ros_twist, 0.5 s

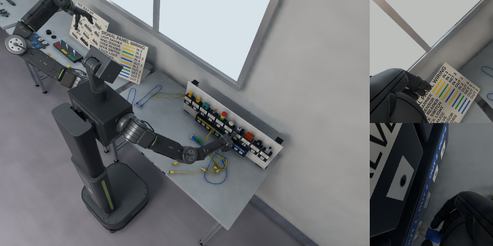R 606 -473 57, 54 59 -60, -2 -71 -71, 9, tips 14 24 91, 14 55 92, 5 37 62, -9 33 56, -18 33 51. L 289 444 587, 0 0 -100, -100 0 0, 81, tips 13 10 103, 18 -89 104, 3 -90 105, -11 -90 102, -24 -88 86. Base. Camera -333 -715 1390, 52 32 -79, 65 -75 13

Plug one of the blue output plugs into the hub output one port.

right_twist: {linear: {x: -0.003, y: 0.004, z: -0.007}, angular: {x: 0.00, y: -0.11, z: -0.04}}
right_gripper: {position: 0.003}
right_thumb: {thumb_x: 0.000, thumb_y: 0.008, thumb_z: 0.000}
right_index: {index_x: 0.002, index_y: -0.009, index_z: 0.000}
right_middle: {middle_x: 0.000, middle_y: 0.000, middle_z: 0.000}
right_ring: {ring_x: 0.000, ring_y: 0.000, ring_z: 0.000}
right_little: {little_x: 0.000, little_y: 0.000, little_z: 0.000}
left_twist: {linear: {x: 0.000, y: 0.000, z: 0.000}, angular: {x: 0.00, y: 0.00, z: 0.00}}
left_gripper: {position: 0.081}
left_thumb: {thumb_x: 0.000, thumb_y: 0.000, thumb_z: 0.000}
left_index: {index_x: 0.000, index_y: 0.000, index_z: 0.000}
left_middle: {middle_x: 0.000, middle_y: 0.000, middle_z: 0.000}
left_ring: {ring_x: 0.000, ring_y: 0.000, ring_z: 0.000}
left_little: {little_x: 0.000, little_y: 0.000, little_z: 0.000}
cmd_vel: {linear: {x: 0.000, y: 0.000}, angular: {z: 0.000}}
